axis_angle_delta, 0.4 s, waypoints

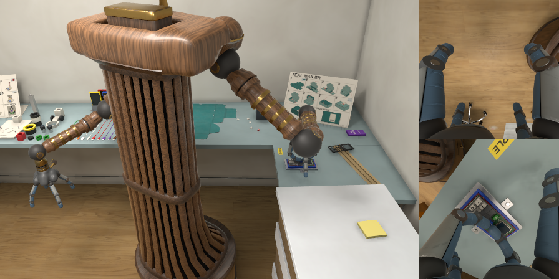R 434 -489 809, 0 0 -100, 49 -87 0, 3, tips 0 -11 163, 141 0 162, 0 11 163, -138 0 164. L -334 622 662, 0 0 -100, 96 -27 0, 195, tips 0 110 179, 110 0 179, 0 -110 179, -110 0 179. Base. Camera -1053 -930 1866, 70 48 -52, 54 -84 -4

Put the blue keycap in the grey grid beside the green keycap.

right position: 0.0 0.0 -0.4; rotation: 0.52 -0.82 -0.22 0.1; gripper: 0.0; thumb: 0.0 0.1 -0.1; index: 0.0 0.0 0.0; middle: 0.0 -0.3 -0.2; ring: -0.2 0.0 -0.2
left position: 0.0 0.0 0.0; rotation: -0.06 1.00 0.03 0.1
